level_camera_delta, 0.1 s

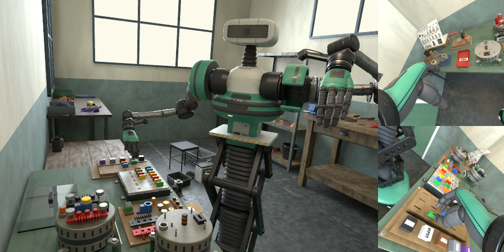R -262 480 1311, 4 100 -9, 42 -9 -90, 15, tips 15 32 124, 24 62 125, 6 62 125, -10 40 66, -22 39 60. L 370 115 690, 0 100 0, 49 0 87, 96, tips 15 12 123, 21 -106 124, 4 -106 125, -13 -107 122, -28 -104 102. Base. Camera 554, 1 22 97, 100 -6 0

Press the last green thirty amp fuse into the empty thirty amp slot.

R499508501501500500499t500500499i500500500m500500500r500500500l500500500 L500500500 B500500500
